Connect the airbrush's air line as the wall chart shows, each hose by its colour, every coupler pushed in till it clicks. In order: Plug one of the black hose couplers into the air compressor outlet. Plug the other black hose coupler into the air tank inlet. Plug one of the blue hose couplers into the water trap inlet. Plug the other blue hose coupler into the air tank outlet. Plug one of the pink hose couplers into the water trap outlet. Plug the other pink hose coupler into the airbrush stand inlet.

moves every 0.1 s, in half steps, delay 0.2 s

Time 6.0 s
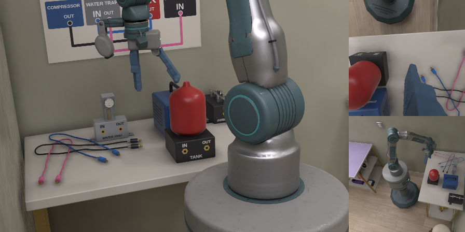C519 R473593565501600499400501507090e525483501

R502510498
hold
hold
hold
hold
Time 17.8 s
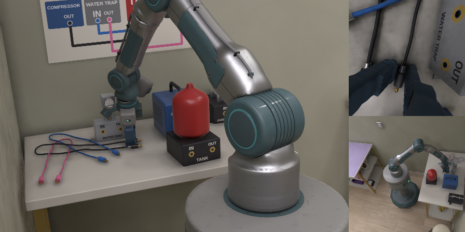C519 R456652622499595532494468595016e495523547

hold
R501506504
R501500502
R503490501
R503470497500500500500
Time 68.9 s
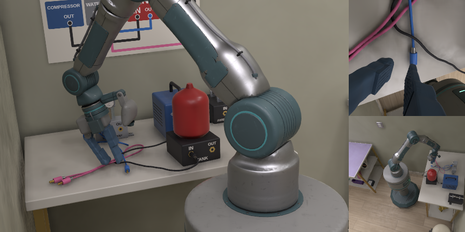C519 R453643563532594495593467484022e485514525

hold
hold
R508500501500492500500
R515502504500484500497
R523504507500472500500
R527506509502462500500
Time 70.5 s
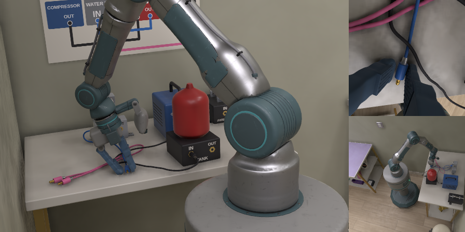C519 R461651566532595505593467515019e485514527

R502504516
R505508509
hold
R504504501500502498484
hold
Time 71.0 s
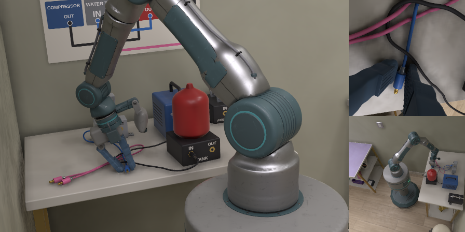C519 R460652569532595505594468515016e485515528

hold
R504504499502500500500
R504502499
R502494498
R503482496
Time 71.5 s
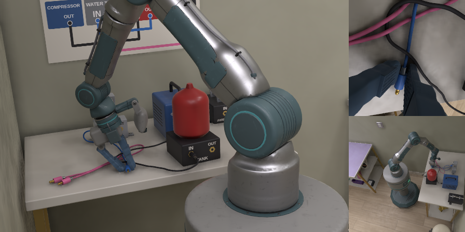C519 R460652569532595504594467514012e485516528

R500464484
R500450470
R501452466
R500462470
R501478482
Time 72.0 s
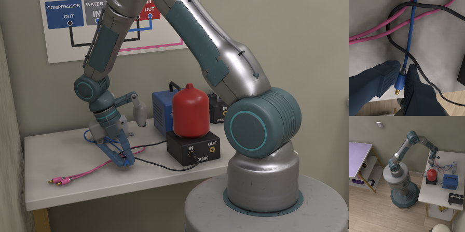C519 R460644565532595505594468514012e488510523

hold
hold
hold
hold
hold
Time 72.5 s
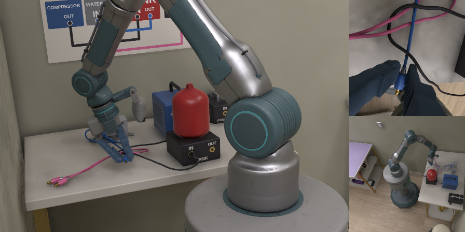C519 R460642563532594505593467514012e489509522

hold
hold
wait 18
R503488490
R507476483
R510460471500502500500
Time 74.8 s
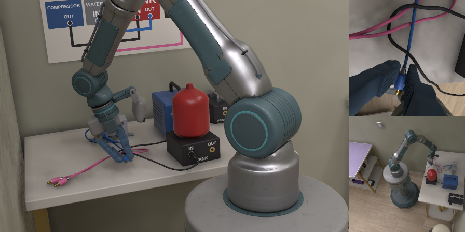C519 R460642563532594505593467514012e489509522

R513452464500506500500
R517456466500518502500
R519466474499534504500
R522482484498548504500
R520490490498554506500
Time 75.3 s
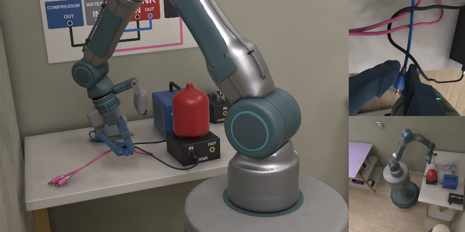C519 R463633556532595503595468506012e496502515

R522494493500558506500
R521492492501560506500
R523494492502560506500
R520494492502558506500
R521494493505558504500
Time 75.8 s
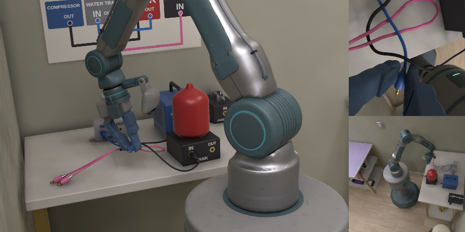C519 R467631554526596490590472465012e501500517

R520494494505558504500
R521494494504558505500
R520492494504558504500
R522492495505558504500
R520494494505558503500
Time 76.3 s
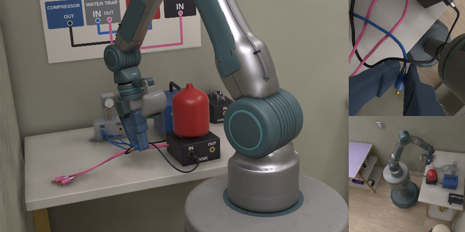C519 R473630553513598482558478421012e509497516

R521494495505560503500
R521494495506560500500
R522494496508558500500
R521494495508558501500
R522494497506558500500
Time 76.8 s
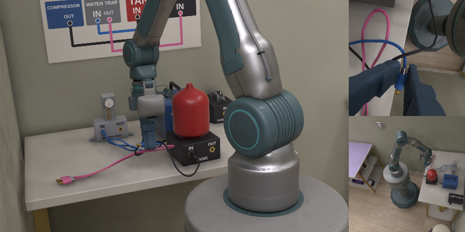C519 R477629552503599483516483403012e515494514

R524494497506558500500
R524494496504558499500
R528494495502556499500
R541496495495552504500
R555500495487546511500
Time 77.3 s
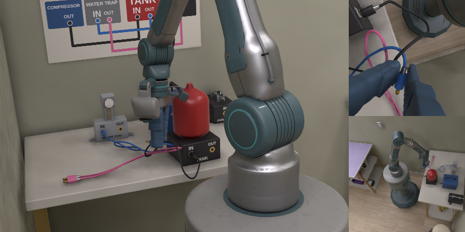C519 R483628551495599489461488409012e522491508

R571502497478542518500
R580506499472536523500
R581508503471534527500
R578510506472532529500
R571514514476528529500
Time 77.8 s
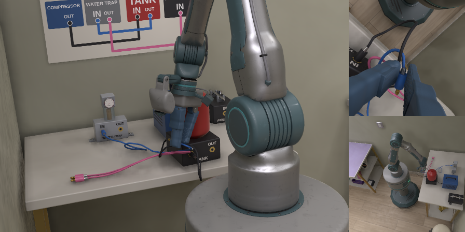C519 R498629551476595478433467433012e532491514

R566520523474526528500
R560528530473522530500
R556536535474520531500
R548542539479520530500
R541542537482518527500
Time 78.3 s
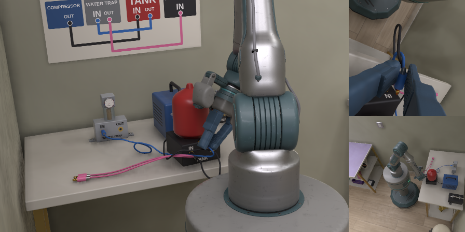C519 R513633556449579467433439458012e544498532

R530534529489512521500
R520524519493508514500
R507510508
hold
R498498499
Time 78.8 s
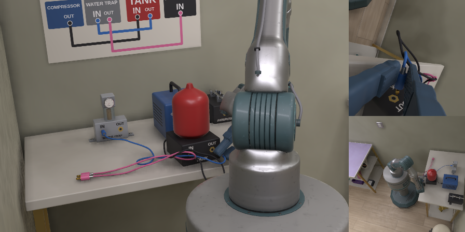C519 R523642564428561465444420476012e560515551

hold
hold
hold
hold
R498498499
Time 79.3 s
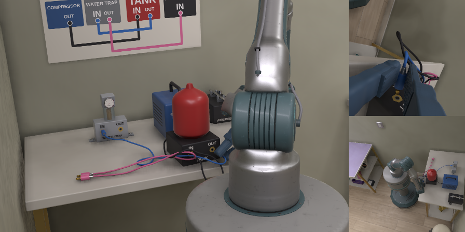C519 R523643565428560466444420477012e560516552

R496498498
hold
hold
hold
R497498501498500499500
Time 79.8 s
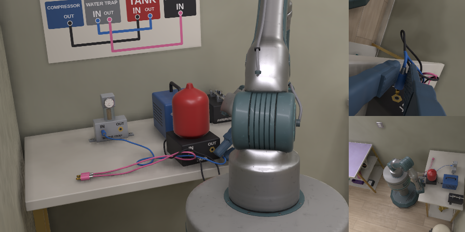C519 R523643565428560466444420477012e560516552

R495498502496500498500
R491496505496500500500
R489496506496500500500
R490498508
R491498509
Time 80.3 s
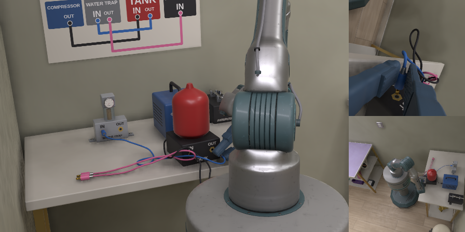C519 R521643566428560464444420479012e559516553

R494498513
R493498515
R493498516
R492498518
R492498518
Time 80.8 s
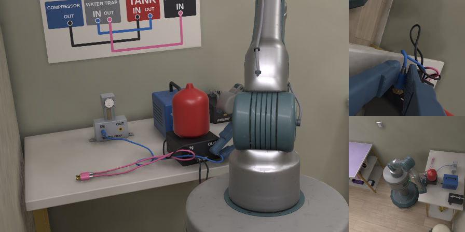C519 R520643569429559463444420480012e557518555

R492498518
hold
hold
R494498508
hold
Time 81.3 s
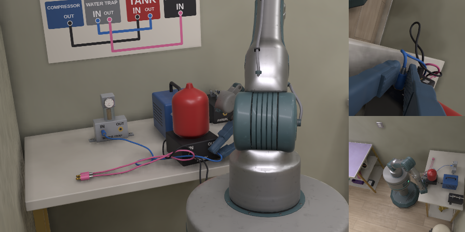C519 R519643570429559463444420480012e557518555

R497498503
R499498497
R501498494
R503498488
hold
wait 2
